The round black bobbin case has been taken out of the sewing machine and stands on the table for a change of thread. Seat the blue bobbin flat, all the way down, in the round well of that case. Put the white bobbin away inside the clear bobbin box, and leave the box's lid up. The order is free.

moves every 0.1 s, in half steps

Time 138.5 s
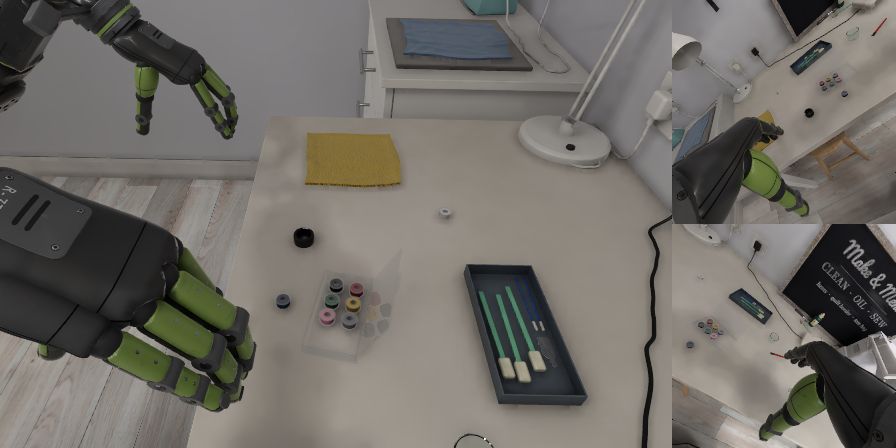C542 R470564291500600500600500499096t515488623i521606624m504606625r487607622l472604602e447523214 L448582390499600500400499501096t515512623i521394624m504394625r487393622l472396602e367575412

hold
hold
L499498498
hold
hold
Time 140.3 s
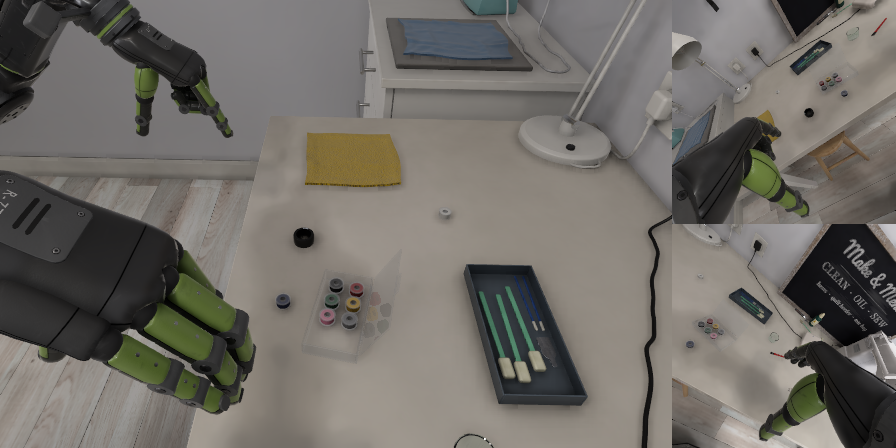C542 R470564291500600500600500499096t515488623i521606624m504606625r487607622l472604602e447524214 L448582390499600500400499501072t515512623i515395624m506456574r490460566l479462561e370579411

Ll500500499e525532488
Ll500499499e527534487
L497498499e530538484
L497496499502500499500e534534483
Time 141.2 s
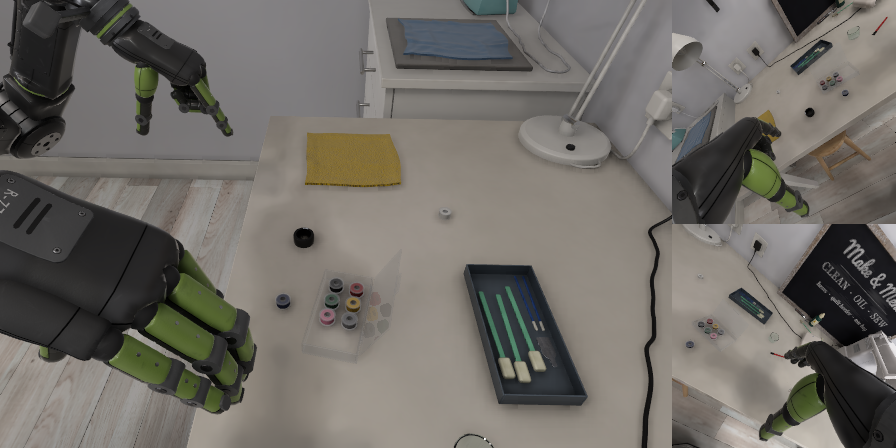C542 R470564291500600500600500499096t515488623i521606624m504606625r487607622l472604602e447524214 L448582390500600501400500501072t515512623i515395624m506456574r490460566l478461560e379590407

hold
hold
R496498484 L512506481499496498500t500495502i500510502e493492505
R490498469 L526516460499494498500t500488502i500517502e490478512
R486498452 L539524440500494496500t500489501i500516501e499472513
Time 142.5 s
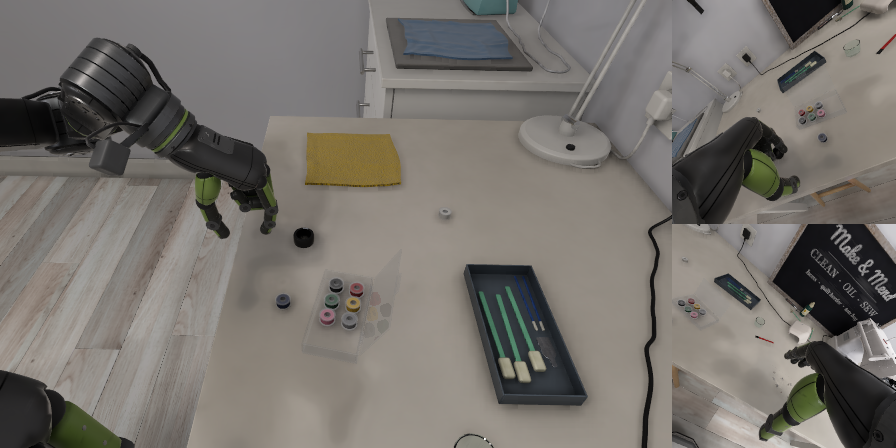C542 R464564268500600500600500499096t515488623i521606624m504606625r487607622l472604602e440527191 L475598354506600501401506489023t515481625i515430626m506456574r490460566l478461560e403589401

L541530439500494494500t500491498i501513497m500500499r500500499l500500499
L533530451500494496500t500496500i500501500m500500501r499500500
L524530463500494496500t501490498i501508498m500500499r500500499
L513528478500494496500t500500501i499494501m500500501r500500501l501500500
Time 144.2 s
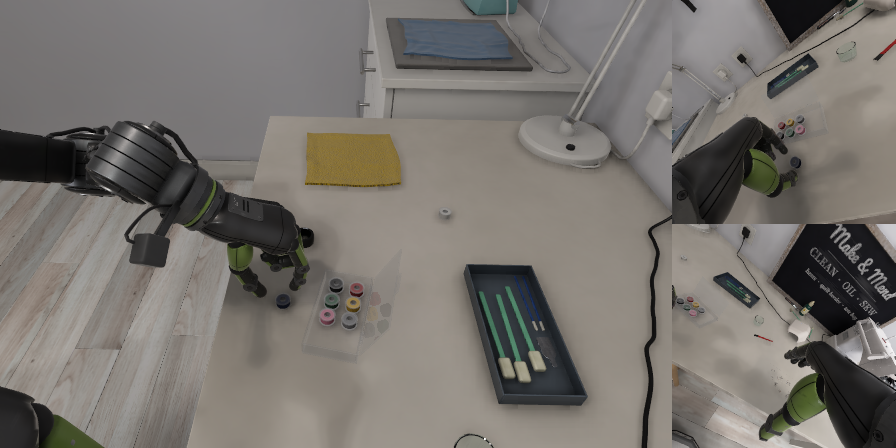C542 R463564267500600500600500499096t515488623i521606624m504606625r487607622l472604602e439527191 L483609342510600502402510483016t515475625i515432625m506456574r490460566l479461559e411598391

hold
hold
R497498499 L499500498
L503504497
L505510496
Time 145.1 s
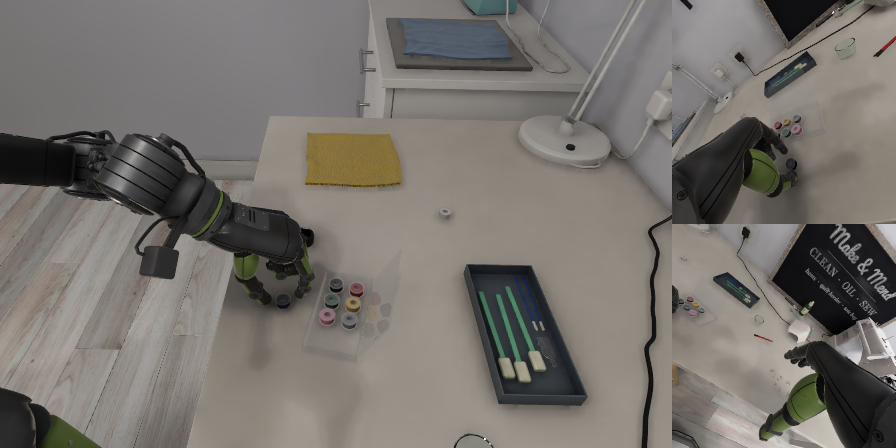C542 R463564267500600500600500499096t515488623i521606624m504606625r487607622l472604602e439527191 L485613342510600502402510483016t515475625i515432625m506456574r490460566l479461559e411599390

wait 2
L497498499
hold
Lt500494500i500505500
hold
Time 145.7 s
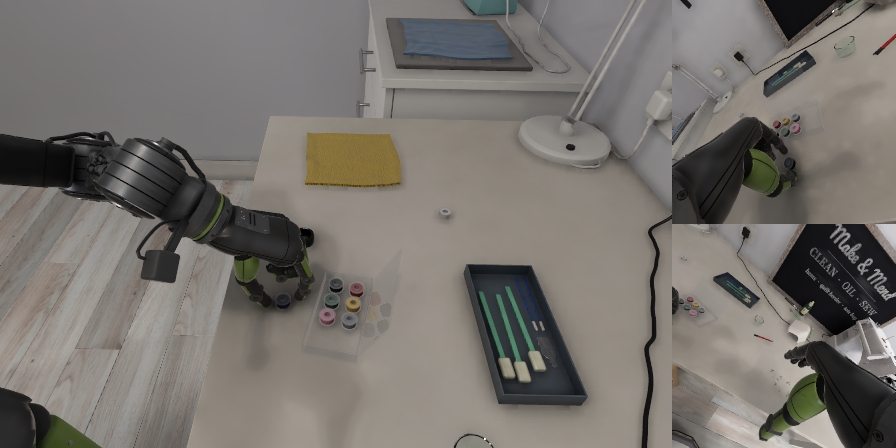C542 R463564267500600500600500499096t515488623i521606624m504606625r487607622l472604602e439527191 L485613342510600502402510483014t515474625i515433625m506456574r490460566l479461559e410600390

Lt500494500i500505500
Lt500495500i500505500
Lt500497500i501505500
Lt500496499i501504499m500500499r500500499
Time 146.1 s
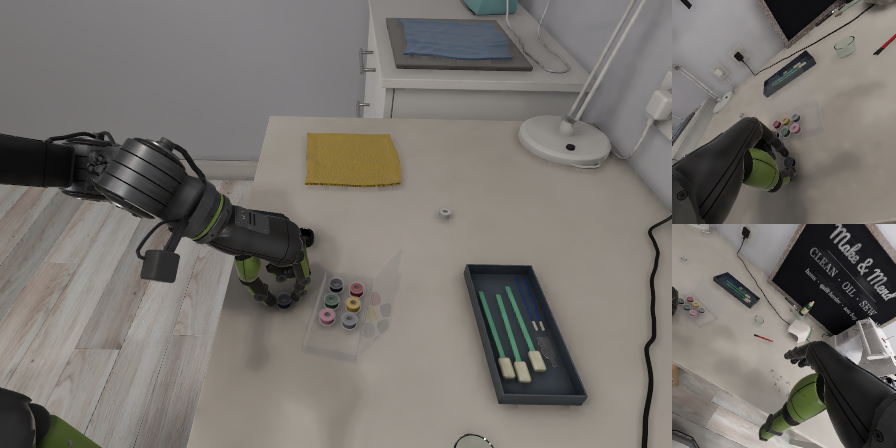C542 R463564267500600500600500499096t515488623i521606624m504606625r487607622l472604602e439527191 L485613342510600502402510483007t515469625i515437626m506456574r490460566l479461559e410600390

Lt500496498m500500497r500500497l500500498
Lt500492498i500507498
Lm500500497r500500497l500500497
Lm500500497r500500497
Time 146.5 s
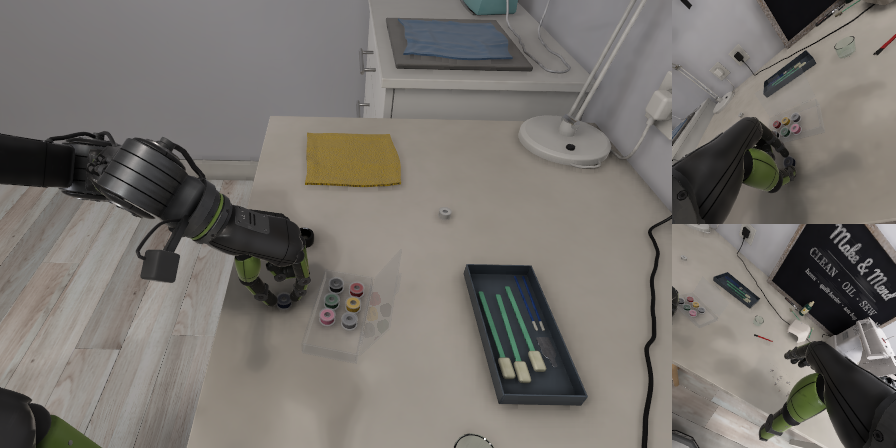C542 R463564267500600500600500499096t515488623i521606624m504606625r487607622l472604602e439527191 L485613342510600502402510483006t515468625i515438626m506456571r490460563l479461557e410600390

hold
L497496499
L498482501
L501466508499504498500
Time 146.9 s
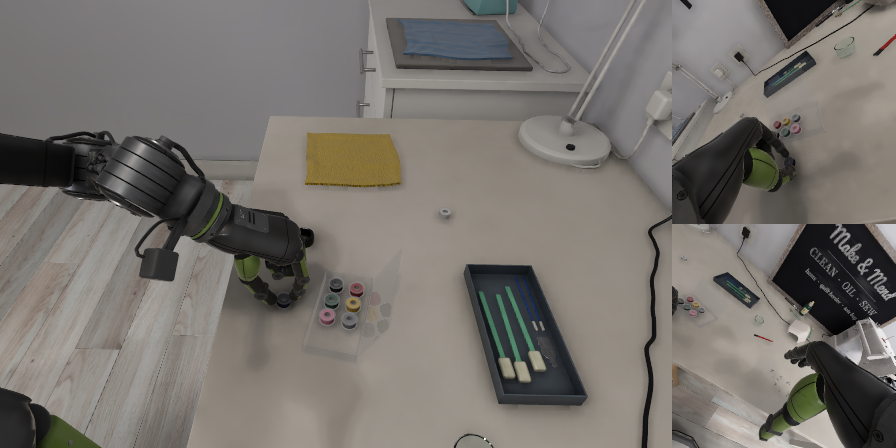C542 R463564267500600500600500499096t515488623i521606624m504606625r487607622l472604602e439527191 L485612342510600502402510483002t515465624i516441625m506456569r490460561l479461556e411599390

L503460531499508498500
L507464557499510498500t500499500i500501500m500500499r500499499l500499499
L510476577499512496500t500500501i500500501m500500505r500500505l500500504
L511488584499514496500t500499501i500501501
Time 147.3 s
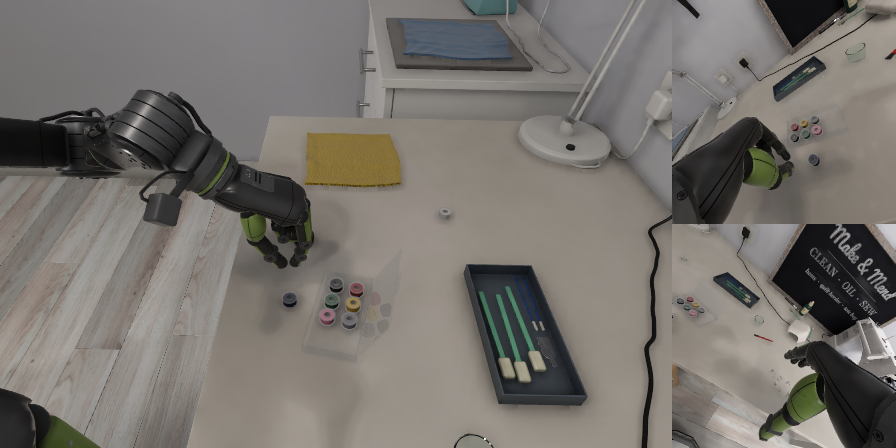C542 R463564267500600500600500499096t515488623i521606624m504606625r487607622l472604602e439527191 L486606353511599501401511490000t515461624i516444625m506456570r490460562l479460556e406593397

L511494579501514497500t500498501i500502501
L509498567500512496500t500496500i500504500
L507500551500512496500i501505500
L503500525t500496499i501504499r500500499l500500499
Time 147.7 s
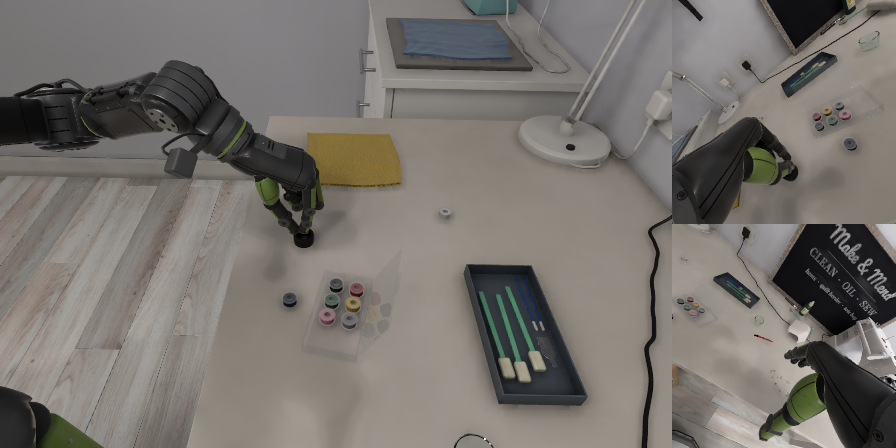C542 R463564268500600500600500499096t515488623i521606624m504606625r487607622l472604602e439527191 L488606368514599499401514500000t515459625i516446626m506456574r490460566l479461560e396587405

Lt500495498i501505498m500500497r500500497l500500498
Lt500494498i500505498l501500497
L497496493500498500500t500496499i500503499l501500498
L497496480500494500500t500505500i499496500m500500501r500500501l501500500
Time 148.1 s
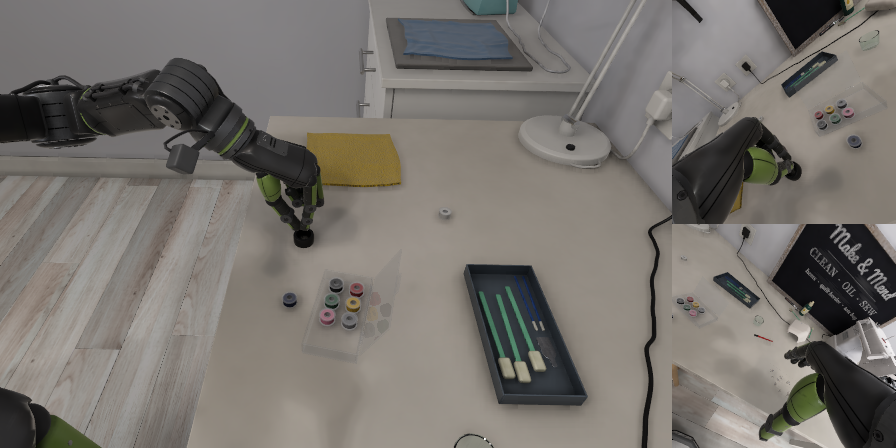C542 R463564267500600500600500499096t515488623i521606624m504606625r487607622l472604602e439527191 L489606368514599499401514501000t515458624i516447626m506456571r490460563l479461557e396586405

L495498465501486502500t500515500i499487500m500500503r500500502l500500502
L496500450500474504500t500518500i499484500
L494500440500466504500i499487500r500500502l500500502
L494498434500462504500
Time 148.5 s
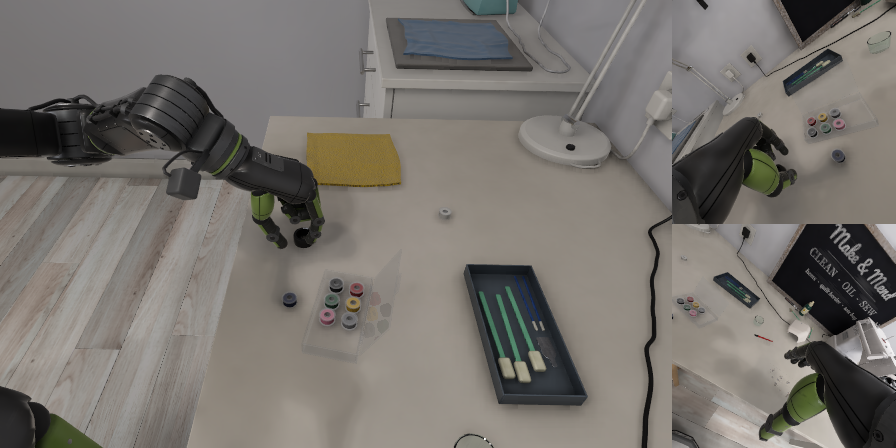C542 R463564267500600500600500499096t515488623i521606624m504606625r487607622l472604602e439527191 L488606359511599501402511484016t515475624i515432626m506456574r490460565l479461559e404592399

L495498438500462504500
L496498444500462504500
L494500451500462506500
L495504459498462507500e553506448
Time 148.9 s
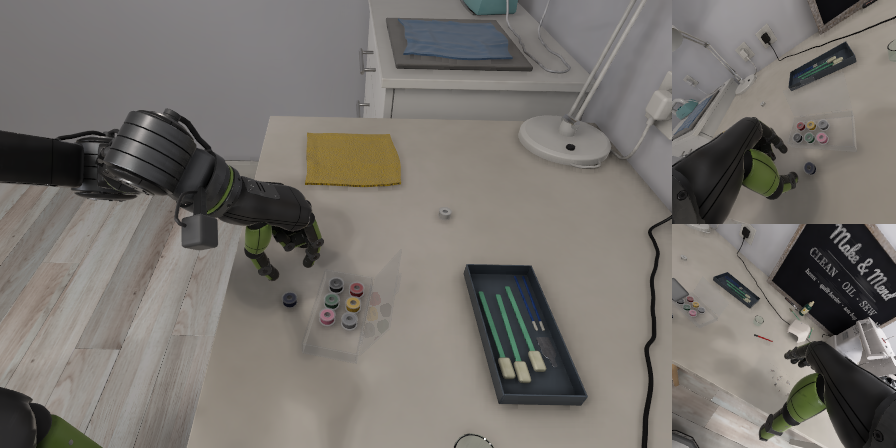C542 R463564267500600500600500499096t515488623i521606624m504606625r487607622l472604602e439527191 L487606347507600503410508456019t515477624i515430626m506456574r490460566l479461560e418598385

L497506469498466505500e543476479
L497510482499476503500e531458508
L498510494501486502500e516462515
L498504501501494502500e507480508
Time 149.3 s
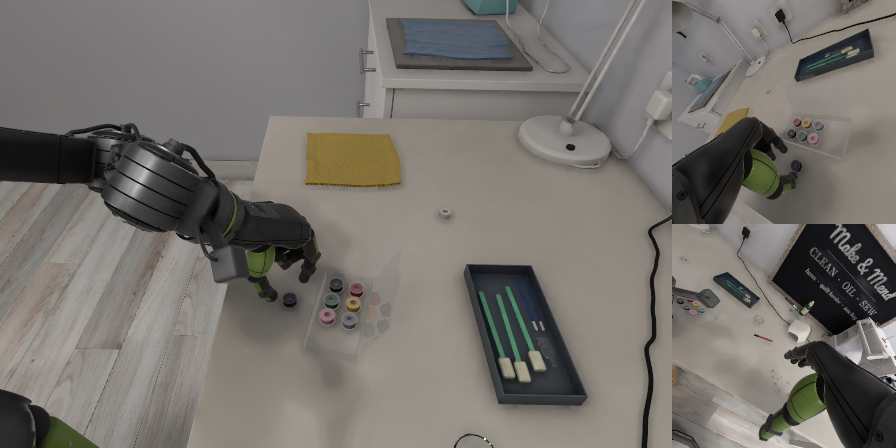C542 R463564267500600500600500499096t515488623i521606624m504606625r487607622l472604602e439527191 L487608342505600504420506440019t515477624i515430626m506456574r490460566l479461560e425592384

L498498501
hold
hold
hold
L499506498
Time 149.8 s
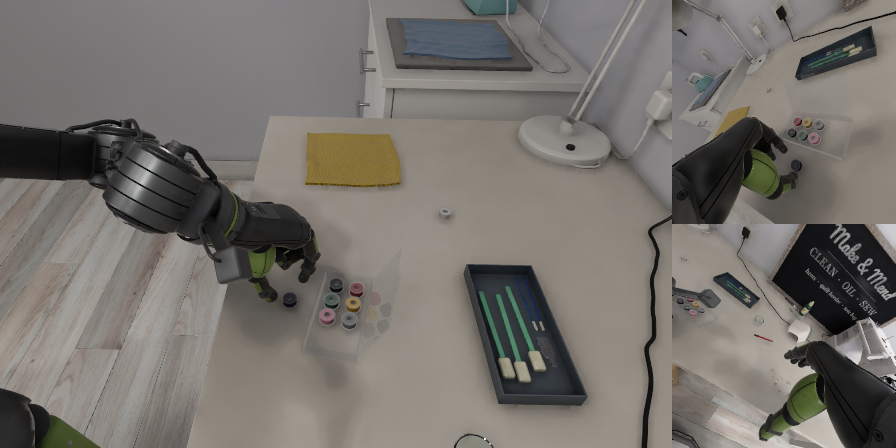C542 R463564267500600500600500499096t515488623i521606624m504606625r487607622l472604602e439527191 L487609342504600503420505440019t515477624i515430626m506456574r490460566l479461560e425591384

L499514496
L499518496
L499516498
L500512500
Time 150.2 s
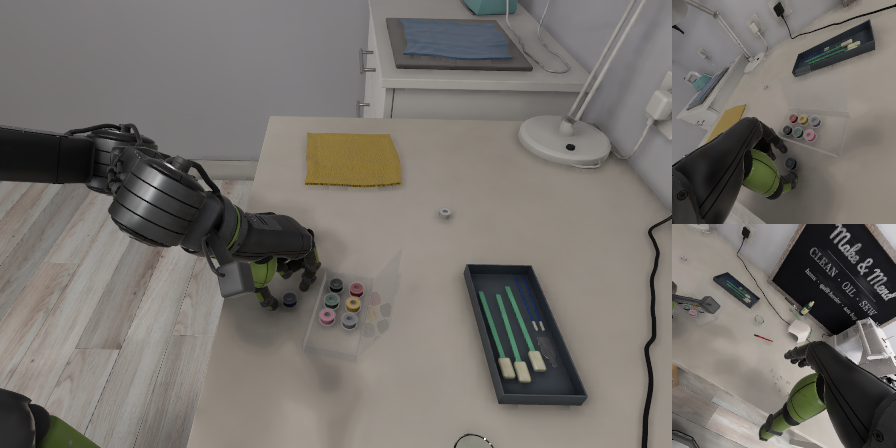C542 R463564267500600500600500499096t515488623i521606624m504606625r487607622l472604602e439527191 L487613342504600503420505440019t515477624i515430626m506456574r490460566l479461560e424593384

L498508501
L497504499
hold
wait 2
Lt500495500i500505500
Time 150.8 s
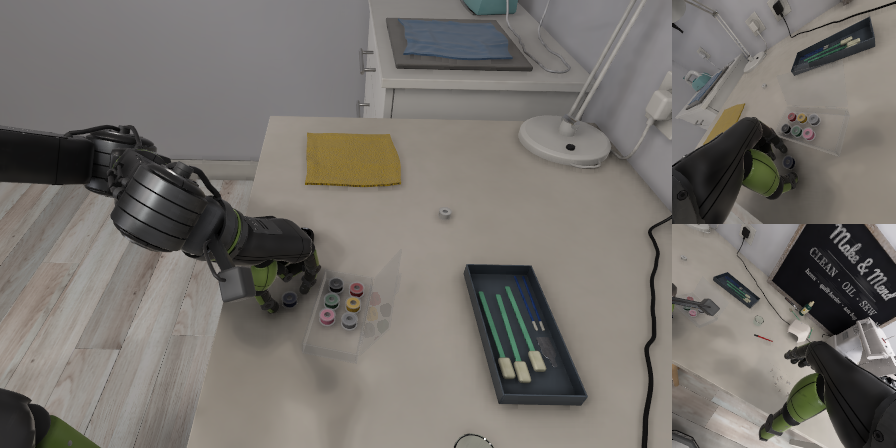C542 R463564267500600500600500499096t515488623i521606624m504606625r487607622l472604602e439527191 L487614342504600504420505440019t515477624i515430626m506456574r490460566l479461560e423593385

hold
Lt500495500i500506500
Lt500496500i500506500
Lt500496500i500506500
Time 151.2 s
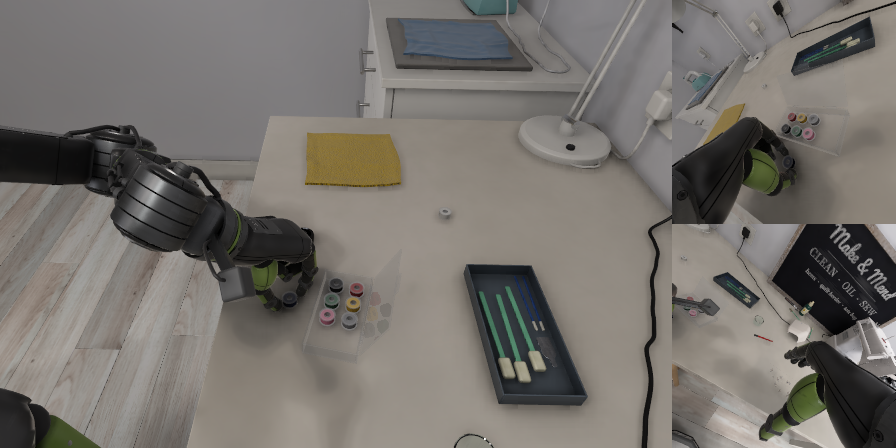C542 R463564267500600500600500499096t515488623i521606624m504606625r487607622l472604602e439527191 L487614342504600504420505440010t515471624i515437626m506456574r490460566l479461560e423593385

Lt500496500i501506500
Lt500499500i500503499
Lt501496499i501505498m500500498r500500498l500500498
Lm500500497r500500497
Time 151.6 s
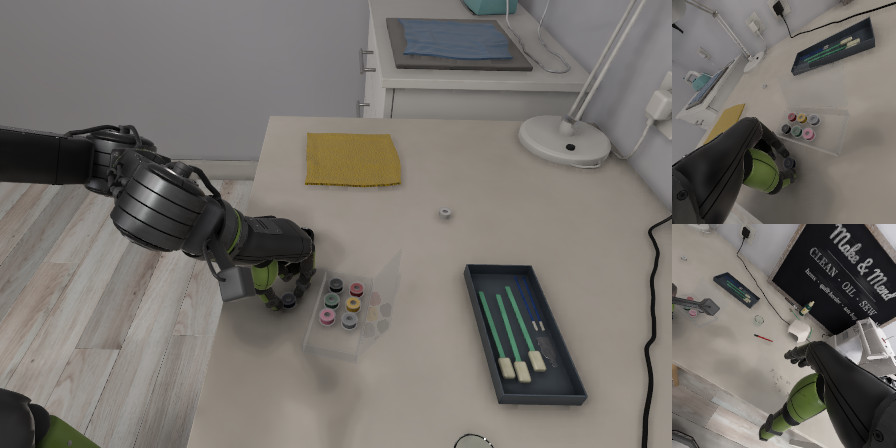C542 R463564267500600500600500499096t515488623i521606624m504606625r487607622l472604602e439527191 L487614342504600504420505440008t515471625i515440626m506456574r490460566l479461559e423593384

Lt501493499i501506499m500500497l500500497
Lm500500497r500500497
hold
Lt500495498m500500498r499499498l500499498
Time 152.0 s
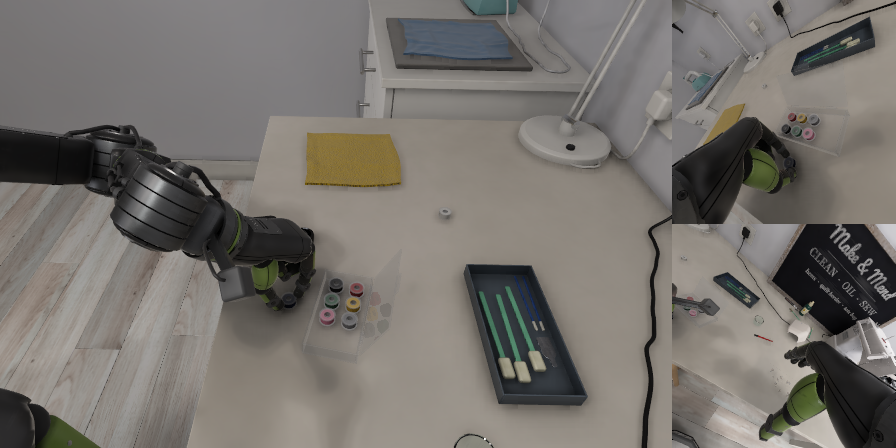C542 R463564267500600500600500499096t515488623i521606624m504606625r487607622l472604602e439527191 L487614342504600504420505440007t515470625i516440626m507456570r491460562l479461557e423593384

L498490501
L499474503500504500500
L501462519498510501500
L504462545498518501500
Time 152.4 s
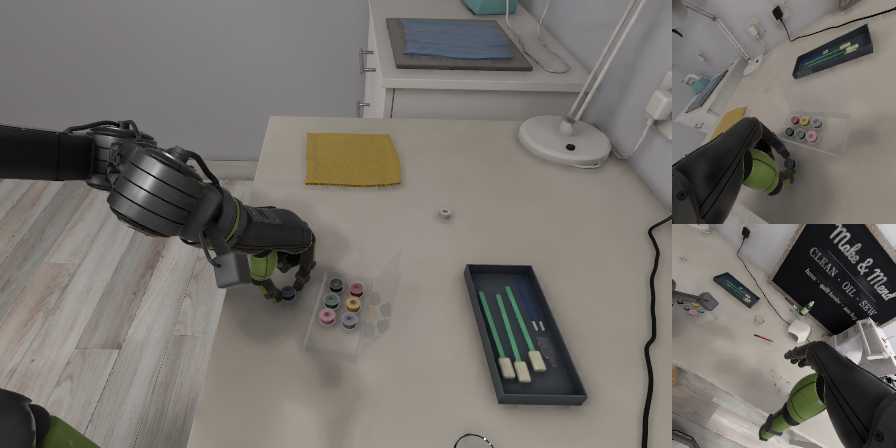C542 R463564267500600500600500499096t515488623i521606624m504606625r487607622l472604602e439527191 L487610344504600503418505443007t515470624i516440626m507456569r490459561l478460555e423591386

L507470568499524503500
L507484581499526503500
L508494583498526501500
L507498574498526501500e440462555
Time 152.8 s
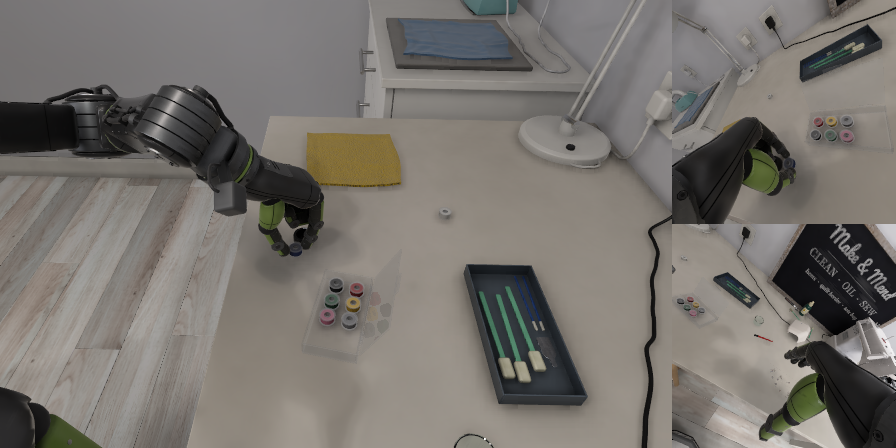C542 R463564268500600500600500499096t515488623i521606624m504606625r487607622l472604602e439527191 L489606360502600501409503459007t515470624i516440626m507456569r490459561l478460555e412585399

L506500560498526501500
L503502548498526501500t502494499
L502506533500522500500
L501510519500514500500
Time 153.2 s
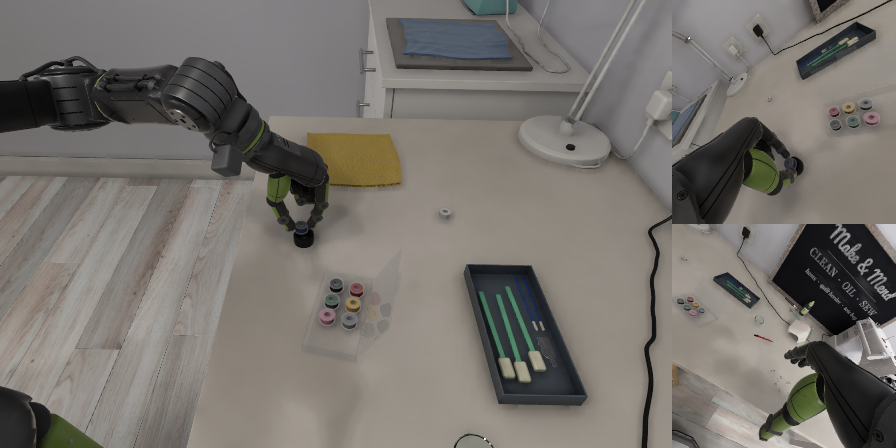C542 R463564268500600500600500499096t515488623i521606624m504606625r487607622l472604602e439527191 L490607371501600500403501476007t515470624i516440626m507456569r490459561l478460555e403578406

L500508506500508500500
hold
hold
L497498499
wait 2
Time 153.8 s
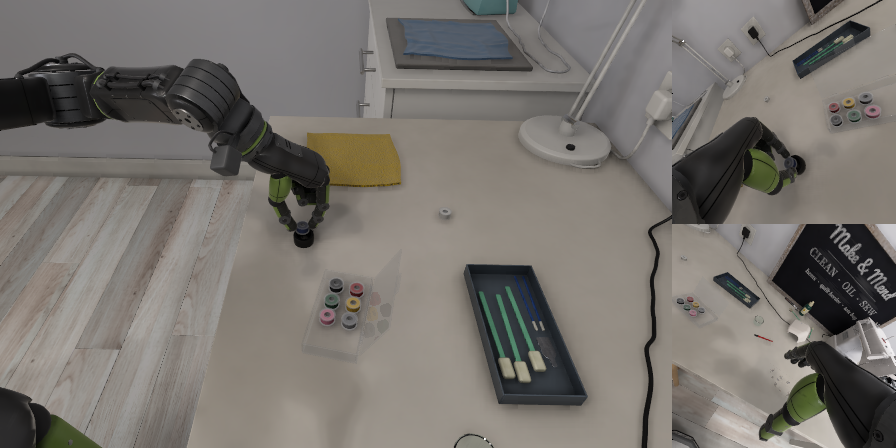C542 R463564267500600500600500499096t515488623i521606624m504606625r487607622l472604602e439527191 L490609372501600500402501480007t516470624i516440626m507456569r490459561l478460555e401578407

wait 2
L501502497
L501506497
L501506497
L499504498
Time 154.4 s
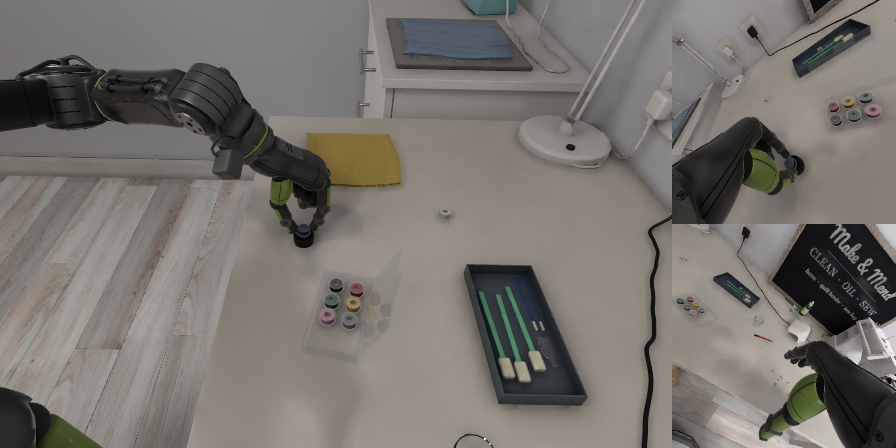C542 R463564267500600500600500499096t515488623i521606624m504606625r487607622l472604602e439527191 L490610372501600500402501480007t516470624i516440626m507456569r490459561l478460555e402579407

L499504498
L497502499
hold
hold
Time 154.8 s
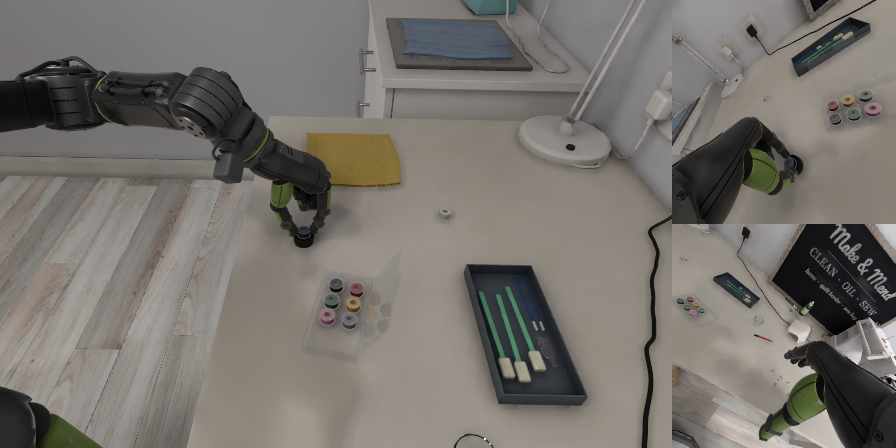C542 R463564267500600500600500499096t515488623i521606624m504606625r487607622l472604602e439527191 L490611372501600500402501480007t516470624i516440626m507456569r490459561l478460555e401579407

hold
L499498498
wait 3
Lt500497499i500503499
Lt500501500i500501500
Lt500502500i500498500
Lt500504500i500496500
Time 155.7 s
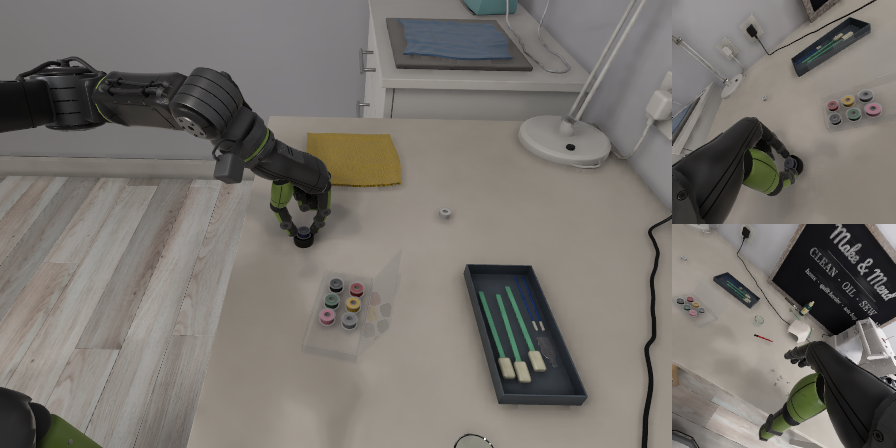C542 R463564267500600500600500499096t515488623i521606624m504606625r487607622l472604602e439527191 L491611372501600500402501480009t515472624i516439626m507456569r490459561l478460555e402579406

Lt500509500i499488499m500500501r500500501l500500501
Lt500507500i499490500m500501503r500500502l500501502
Lt500502500i500494500m500501504l501501503
Li500499500r500500502l501501503
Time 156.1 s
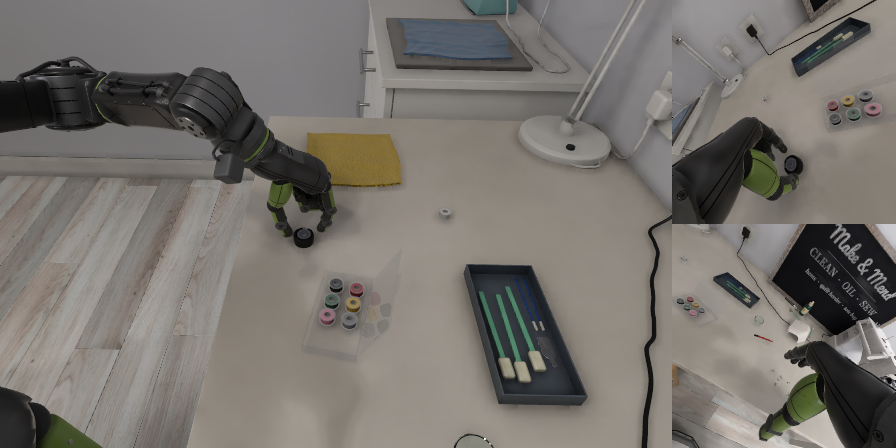C542 R463564267500600500600500499096t515488623i521606624m504606625r487607622l472604602e439527191 L491611372501600500402501480021t515479624i515429626m507457572r490459563l478460557e402579406

Lt500498500m500500502r500500502
Lr500500502
Lr500500502l500500501
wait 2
L499482498
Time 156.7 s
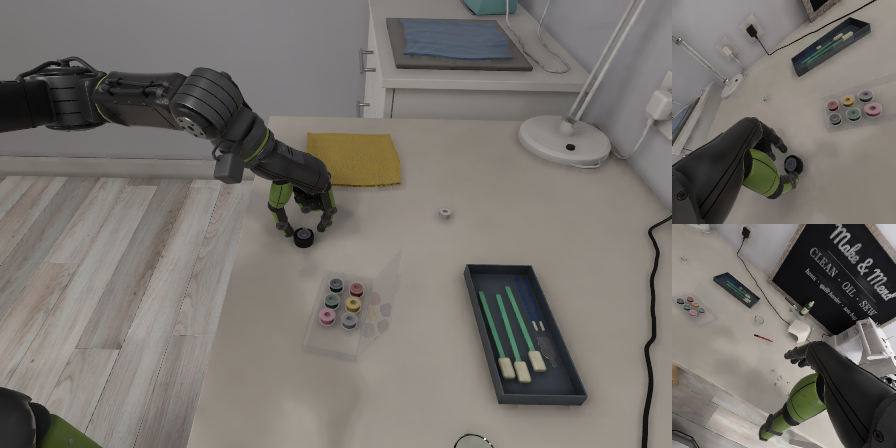C542 R463564267500600500600500499096t515488623i521606624m504606625r487607622l472604602e439527191 L490611372501600500402501480019t515477624i515429626m507457573r490459566l478461560e402579406

L504466500
L524460506
L548466514499498498500m499500501
L571476518501496497500
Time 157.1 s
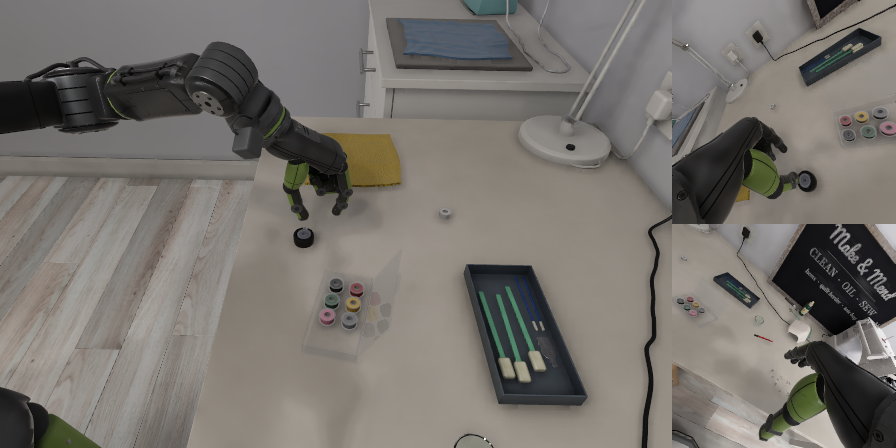C542 R463564267500600500600500499096t515488623i521606624m504606625r487607622l472604602e439527191 L498604374502600499402502479019t515477624i515429626m506457574r490459566l478461560e407579404

L586486523501494497500
L595492524501494497500
L595496526501496497500
L594496526503496497500
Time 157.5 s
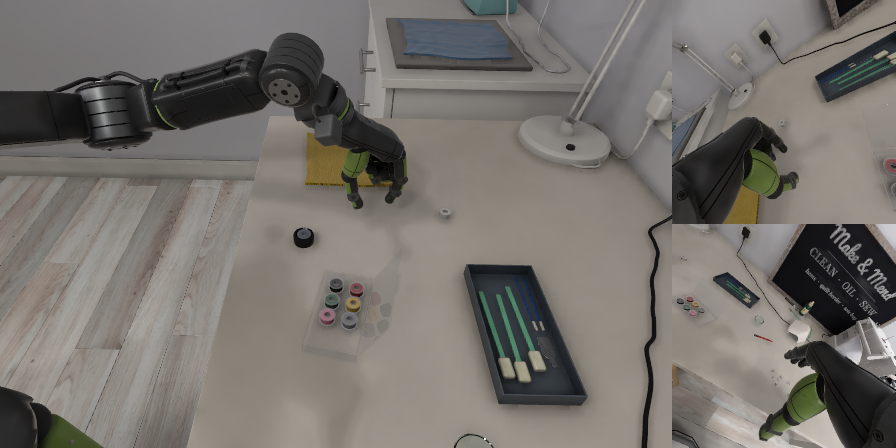C542 R463564267500600500600500499096t515488623i521606624m504606625r487607622l472604602e439527191 L518603380502600500403502476019t515477624i515429626m506457574r490459566l478461560e421580395

L592496527502494495500
L588496524502494495500
L579496523502494495500
L569500519
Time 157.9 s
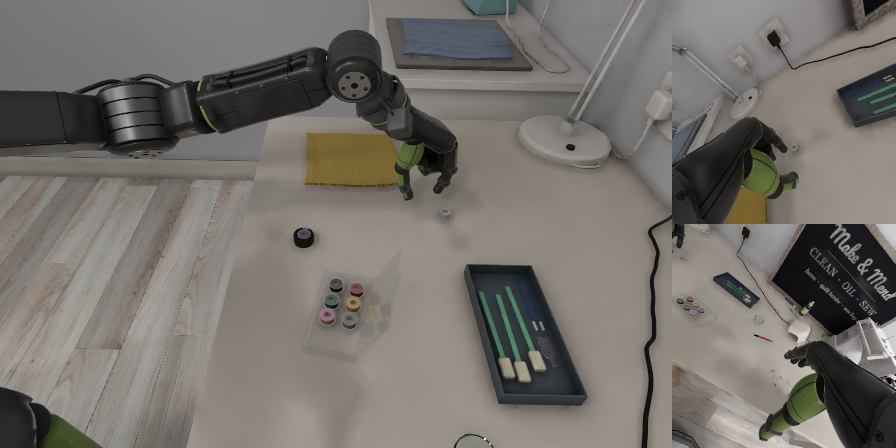C542 R463564267500600500600500499096t515488623i521606624m504606625r487607622l472604602e439527191 L536603385503600500404503472019t515477624i515429626m506457574r490459566l478461560e435575383

L558504518503496497500
L546510514503494497500
L531514509502494495500
L517518504
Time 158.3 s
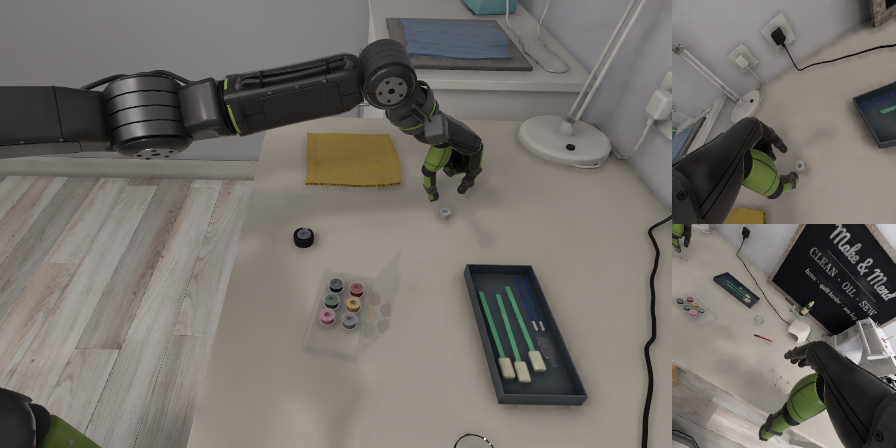C542 R463564267500600500600500499096t515488623i521606624m504606625r487607622l472604602e439527191 L545607387505600501405505469019t515477624i515429626m506457574r490459566l478461560e444568373

L505516502501498497500
L498510501
L497502499
hold
hold
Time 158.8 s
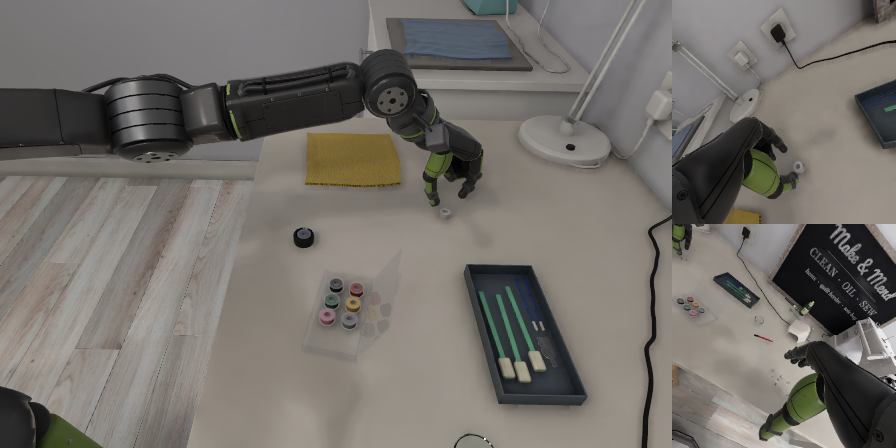C542 R463564267500600500600500499096t515488623i521606624m504606625r487607622l472604602e439527191 L545609387505600501405505469019t515477624i515429626m506457574r490459566l478461560e444569372

hold
L496504495
L495512491
L495518491
L495516493
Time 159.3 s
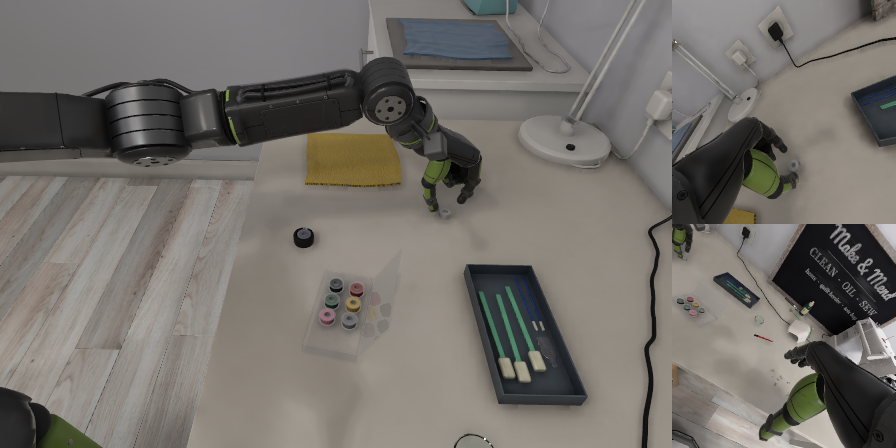C542 R463564267500600500600500499096t515488623i521606624m504606625r487607622l472604602e439527191 L545611386505600502405506469019t515477624i515429626m506457574r490459566l478461560e443571372

L496514495
L497508497
hold
hold
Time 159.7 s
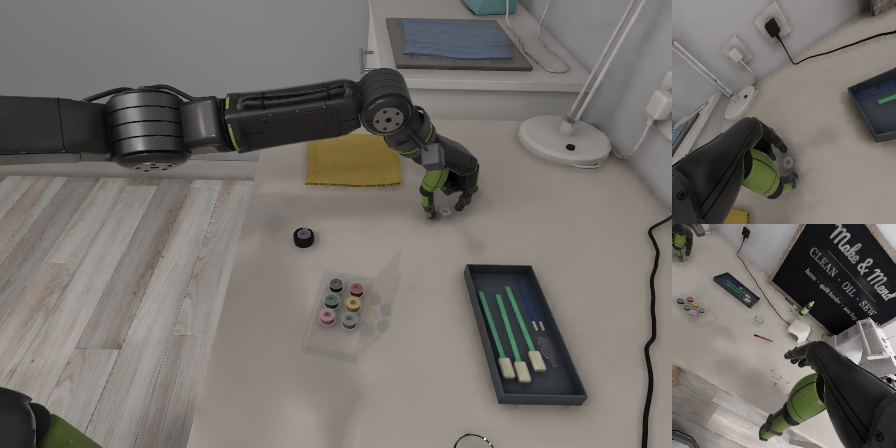C542 R463564267500600500600500499096t515488623i521606624m504606625r487607622l472604602e439527191 L545614386505600502405506469019t515477624i515429626m506457574r490459566l478461560e443573372

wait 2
Lt500495500i500506500
hold
Lt500495500i500506500
Lt499495500i500506500
